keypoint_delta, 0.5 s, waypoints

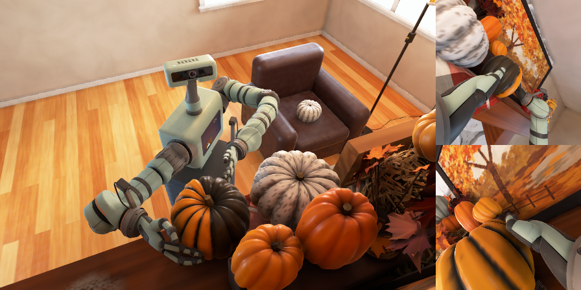R -67 529 237, 96 6 26, 27 -8 -96, 14, tips 45 74 60, 19 99 100, 3 102 102. L -53 578 433, -92 -15 -36, -39 27 88, 25, tips 47 -87 63, 22 -121 81, 3 -128 86. Camera 2209, -2 75 66, 100 3 0

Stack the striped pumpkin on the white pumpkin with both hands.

R498500504499500503501500494t500500500i500503498m500500501 L500500500498500505501498497t500500500i500500500m500500501
